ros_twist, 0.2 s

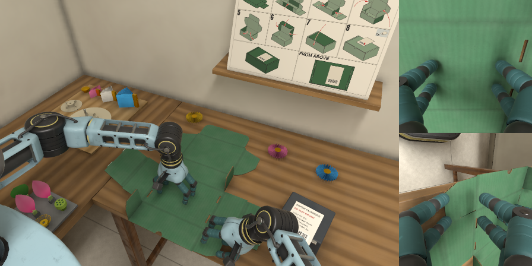R 381 -196 795, 0 61 -79, 1 79 61, 38, tips 18 -28 132, 19 25 131, -19 25 131, -19 -28 132. L 486 -13 776, 0 0 -100, 1 100 0, 74, tips 19 46 131, 19 -44 131, -19 -50 131, -19 46 131. Base. Camera 24 -354 1509, 66 36 -66, 45 -89 -3

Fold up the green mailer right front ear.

right_twist: {linear: {x: -0.001, y: 0.020, z: 0.070}, angular: {x: 0.02, y: -0.02, z: 0.00}}
right_gripper: {position: 0.034}
right_thumb: {thumb_x: 0.000, thumb_y: 0.000, thumb_z: 0.000}
right_index: {index_x: 0.000, index_y: 0.000, index_z: 0.000}
right_middle: {middle_x: 0.000, middle_y: 0.000, middle_z: 0.000}
right_ring: {ring_x: 0.000, ring_y: 0.000, ring_z: 0.000}
left_twist: {linear: {x: 0.000, y: 0.000, z: 0.000}, angular: {x: 0.00, y: 0.00, z: 0.00}}
left_gripper: {position: 0.072}
left_thumb: {thumb_x: 0.000, thumb_y: 0.000, thumb_z: 0.000}
left_index: {index_x: 0.000, index_y: 0.000, index_z: 0.000}
left_middle: {middle_x: 0.000, middle_y: 0.000, middle_z: 0.000}
left_ring: {ring_x: 0.000, ring_y: 0.000, ring_z: 0.000}
cmd_vel: {linear: {x: 0.000, y: 0.000}, angular: {z: 0.00}}
